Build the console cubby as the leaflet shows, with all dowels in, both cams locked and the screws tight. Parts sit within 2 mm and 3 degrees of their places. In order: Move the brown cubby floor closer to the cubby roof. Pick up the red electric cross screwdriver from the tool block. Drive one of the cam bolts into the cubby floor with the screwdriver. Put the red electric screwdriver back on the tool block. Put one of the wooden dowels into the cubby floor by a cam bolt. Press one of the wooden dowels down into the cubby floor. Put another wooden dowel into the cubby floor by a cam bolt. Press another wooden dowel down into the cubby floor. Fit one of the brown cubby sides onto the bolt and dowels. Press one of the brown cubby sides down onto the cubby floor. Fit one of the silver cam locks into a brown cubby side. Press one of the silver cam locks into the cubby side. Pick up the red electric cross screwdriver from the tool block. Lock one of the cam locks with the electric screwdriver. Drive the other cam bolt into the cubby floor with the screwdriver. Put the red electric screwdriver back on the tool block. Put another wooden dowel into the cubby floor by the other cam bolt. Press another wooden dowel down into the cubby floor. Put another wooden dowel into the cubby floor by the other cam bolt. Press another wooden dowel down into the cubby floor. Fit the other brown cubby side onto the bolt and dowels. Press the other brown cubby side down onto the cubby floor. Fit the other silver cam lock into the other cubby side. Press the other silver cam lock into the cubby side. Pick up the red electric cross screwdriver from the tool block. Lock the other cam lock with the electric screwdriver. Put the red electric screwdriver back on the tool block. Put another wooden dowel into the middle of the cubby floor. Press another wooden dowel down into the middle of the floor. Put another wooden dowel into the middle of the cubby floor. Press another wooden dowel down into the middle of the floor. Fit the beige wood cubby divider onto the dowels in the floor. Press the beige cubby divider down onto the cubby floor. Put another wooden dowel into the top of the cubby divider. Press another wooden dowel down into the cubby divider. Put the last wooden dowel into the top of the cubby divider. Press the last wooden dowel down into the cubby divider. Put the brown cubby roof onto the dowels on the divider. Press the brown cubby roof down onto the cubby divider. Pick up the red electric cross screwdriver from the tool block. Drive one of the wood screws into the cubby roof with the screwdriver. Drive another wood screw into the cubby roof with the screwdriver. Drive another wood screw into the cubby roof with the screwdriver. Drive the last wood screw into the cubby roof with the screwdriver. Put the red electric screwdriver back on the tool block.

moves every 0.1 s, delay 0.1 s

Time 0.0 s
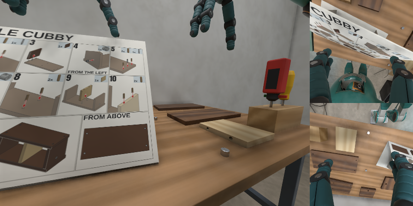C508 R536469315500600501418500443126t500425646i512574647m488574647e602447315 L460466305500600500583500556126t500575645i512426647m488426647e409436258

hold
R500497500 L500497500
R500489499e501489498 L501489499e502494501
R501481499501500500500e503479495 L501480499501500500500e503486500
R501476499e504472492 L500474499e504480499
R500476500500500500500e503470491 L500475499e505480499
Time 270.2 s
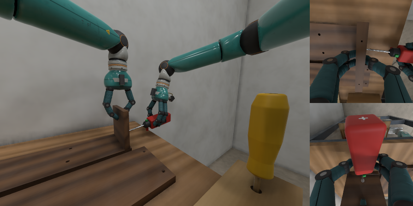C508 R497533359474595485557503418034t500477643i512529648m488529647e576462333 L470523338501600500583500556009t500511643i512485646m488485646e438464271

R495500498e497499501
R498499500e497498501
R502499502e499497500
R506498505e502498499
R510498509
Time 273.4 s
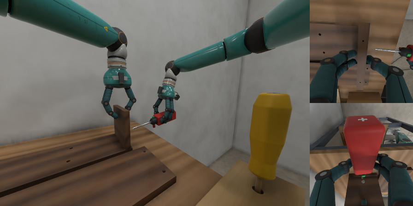C508 R505531364473595482557500418035t500476644i512528648m488529647e579461331 L470522338502600500583498556023t500520644i512479647m488479647e436464270

hold
hold
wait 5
L500501500
hold
hold
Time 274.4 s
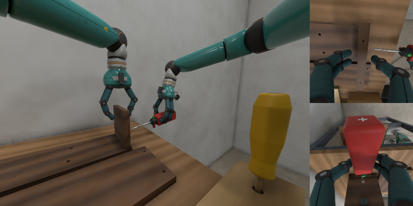C508 R505531364473595482557500418035t500476644i512528648m488529647e579461331 L470522338502600500583498556043t500530645i512470647m488470647e436464270

hold
R500496500 L500494499
R500492500 L500485499
R500485500 L500476500
R501480500500501500500 L500470499
R505478503499504500500 L500465498
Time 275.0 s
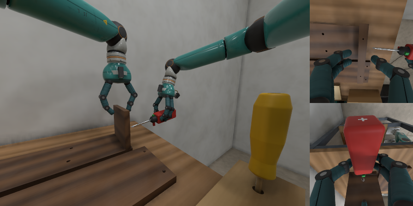C508 R505528364473595482557500418035t500476644i512528648m488529647e579460331 L470516338502600500583498556043t500530645i512470647m488470647e437461270

R509476506497507500500 L498460496
R512471508495511500500 L495454490
R513466508494514500500 L491449482
R508462503494515499500e504486495 L487451471
R502461497493515499500 L483457463
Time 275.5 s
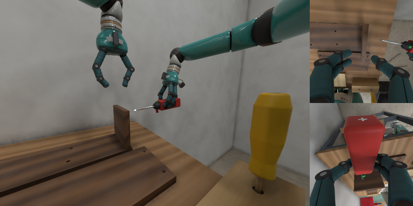C508 R510514367469593480543495410035t500476644i512528648m488529647e583456329 L468493333502600500583498556043t500530645i512470647m488470647e434448267

R492463489493515499500 L479465458500500500500e458478475
R484468483492516499500 L477471454e457474468
R478474479492515499500 L476477450
R474479476492515500500 L476481448e461482463
R472484474492515499500 L475487447e463483458
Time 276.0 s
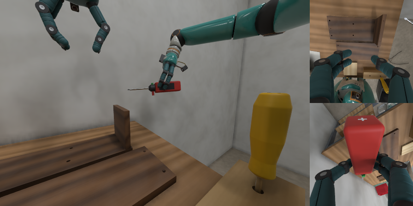C508 R504495360464590477515481403035t500476644i512528648m488529647e583450327 L456474310502600502583498556043t500530645i512470647m488470647e411435252

R471486474492515499500 L475490447e464489456
R470488474491515499500 L474492446e466496457
R470490474491515499500 L474494446e468500455
R470492473491514499500 L474497446e471502452
R470493473491514499500 L474498446e474504450
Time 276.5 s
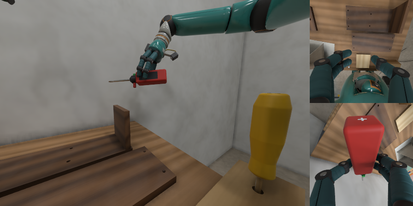C508 R488488346458587474487466407035t500476644i512528648m488528647e578448329 L442468281502600502583498556043t500530645i512470647m488470647e392430227

R470493473491514499500t500535482m500469489 L474499445e478505447
R470494474491514499500 L475501446e481508444
R469496474490514499500 L474502446e485511442
R469496474490514499500 L474502446e490512439
R471496474491513498500 L474503445e495514436
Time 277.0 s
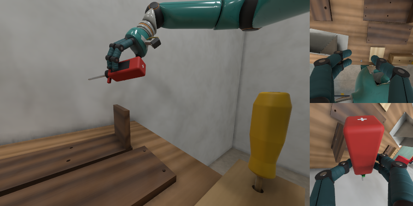C508 R471485331452583470463451421035t500476644i512528648m488528647e570446331 L428467252502600502583498556043t500530645i512470647m488470647e380433197

R474497476491512498500 L475504447e501516435
R479498481492509499500 L478505453e507514441
R484499486494507499500 L482504460e509515450
R488497491496505500500 L486503470
R491499493497504500500 L490503479
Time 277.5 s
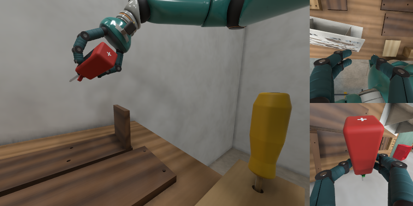C508 R457484319449580468448441438035t500476644i512528648m488528647e561444332 L415469225502600501583498556043t500530645i512470647m488470647e382441164

R495499496 L495501489
hold
hold
hold
hold
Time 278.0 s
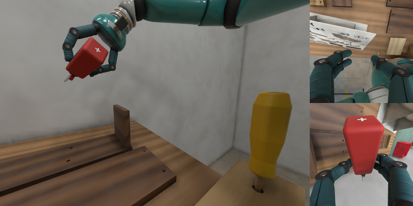C508 R455484317447579468445440442035t500476644i512528648m488528647e559443332 L412470219502600501583498556043t500530645i512470647m488470647e384443156

hold
R500499499
R500498499
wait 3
B500502500
B500507500
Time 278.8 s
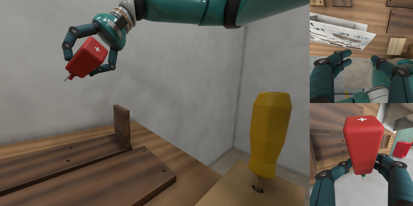C508 R455484317447579468445440442035t500476644i512528648m488528647e559443332 L412470219502600501583498556043t500530645i512470647m488470647e384443157

R500499499 B501514500
B501520500
L498501499500500499500 B501526500
B501530501
B501532501
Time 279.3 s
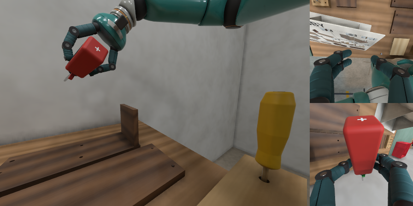C508 R455484317447579468446440442035t500476644i512528648m488528647e559443332 L412470219502600500583498556043t500530645i512470647m488470647e384443156

B501533500
B501532500
B501529500
B501524500
B500519500
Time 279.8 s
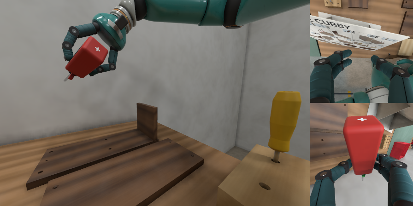C508 R455484317448579468445440442035t500476644i512528648m488528647e560443332 L412470219502600501583498556043t500530645i512470647m488470647e384443157

B500513501
hold
hold
hold
hold
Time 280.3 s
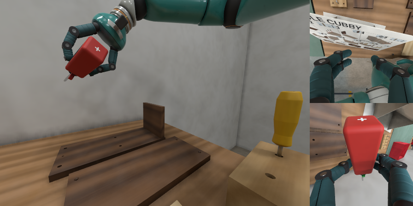C508 R455484317448579468445440442035t500476644i512528648m488528647e559443332 L412470219502600501583498556043t500530645i512470647m488470647e384443157

hold
hold
hold
hold
R495499495498502500500
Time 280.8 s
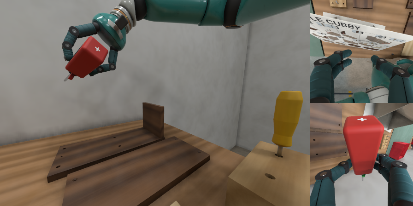C508 R455484317447579468445440442035t500476644i512528648m488528647e559443332 L412470219502600501583498556043t500530645i512470647m488470647e384443157

R487499489496505499500
R477498480492510498500
R468498473489513498500e474493499
R461498466486516497500e466490497
R457497463484518496500e461490495
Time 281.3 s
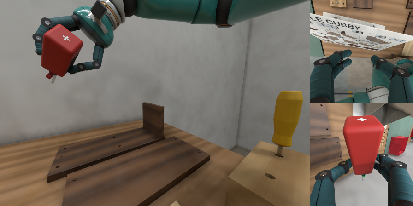C508 R445483309445576466437435457035t500476644i512528647m488528647e551442332 L412470219502600500583498556043t500530645i512470647m488470647e384443157

R456497462484518496500e459489492
R455499462483517497500e458490489
R454498462482517497500e458490486
R455499462482517496500e455491482
R455498462482517496500e455492479
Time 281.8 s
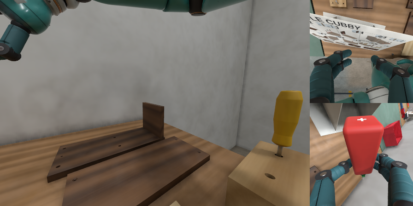C508 R420483288439569462425434501035t500476644i512528647m488528647e528436327 L412470219502600500583498556043t500530645i512470647m488470647e384443157

R455500462482516496500e456494476
R454499462482516496500
R454500463481516495500
R454500463480515495500
R453501463480515495500
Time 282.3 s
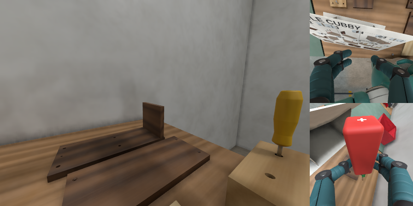C508 R395482267433561458426449545035t500476644i512528647m488528647e504434314 L412470219502600500583498556043t500530645i512470647m488470647e384443157

R453502463480515495500
R453502463480514496500t500535481i500468488
R453504464480514495500e463528462
R454505466480513495500
R461508472483511496500
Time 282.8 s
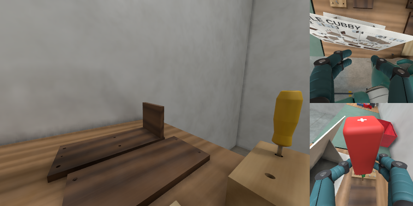C508 R369484247427552455439480576035t500476644i512528647m488528647e482445295 L412470219502600500583498556043t500530645i512470647m488470647e384443157

R471510480487508497500
R484512491493505499500
R495513499
R500507502
hold
